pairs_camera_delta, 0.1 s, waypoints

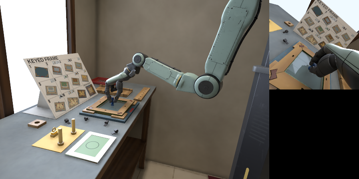R -117 54 970, -11 95 28, -96 -18 21, 2, tips 20 45 149, 31 65 150, 8 67 150, -14 52 68. Base. Camera 374, 7 -96 -28

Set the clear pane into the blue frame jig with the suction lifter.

position x=+0 y=+3 z=+1 rotation rx=-0.2 ry=-0.1 rz=+0.3 grip=-2 thumb thumb_x=+1 thumb_y=+13 thumb_z=-4 index index_x=-2 index_y=-8 index_z=-3 middle middle_x=+0 middle_y=-5 middle_z=-2 ring ring_x=+0 ring_y=-1 ring_z=+1 | base forward=+0 left=+0 turn_left=-0.1
